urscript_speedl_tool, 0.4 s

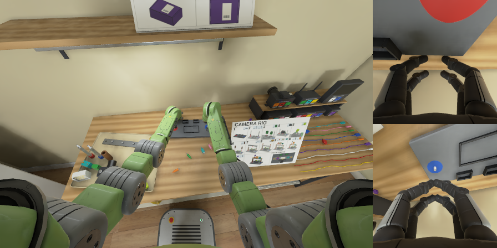R 155 681 558, 12 88 46, -97 1 24, 0, tips 18 -7 145, 18 4 146, -18 5 145, -18 -5 145. L -80 757 664, -2 78 62, -100 0 -4, 26, tips 18 21 147, 18 -22 147, -18 -21 146, -18 21 147. Base. Head 0 52. Camera 1626, 0 79 61, 100 0 0

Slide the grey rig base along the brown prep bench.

speedl(in_tool([0.000, 0.000, -0.001, 0.00, 0.00, 0.00]), a=5) # right
rq_move(255) # right
set_thumb([0.000, -0.015, 0.005]) # right
set_index([0.000, 0.023, 0.013]) # right
set_middle([0.000, 0.023, 0.010]) # right
set_ring([0.000, -0.023, 0.010]) # right
speedl(in_tool([0.003, 0.001, 0.003, 0.00, -0.01, 0.00]), a=5) # left
rq_move(201) # left
set_thumb([0.000, 0.000, 0.000]) # left
set_index([0.000, 0.000, 0.000]) # left
set_middle([0.000, 0.000, 0.000]) # left
set_ring([0.000, 0.000, 0.000]) # left
set_base([0.000, 0.000, 0.000])
set_head([0.00, 0.00])
